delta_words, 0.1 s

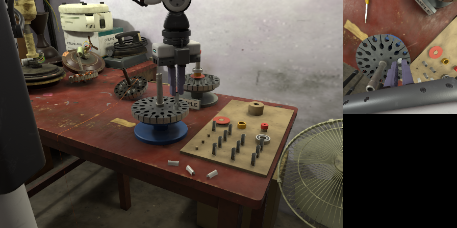R 11 239 690, 0 100 0, 93 0 37, 10. Base. Camera 354, 0 41 91, 100 1 0

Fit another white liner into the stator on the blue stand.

R down 1 tipaway 0 close 1
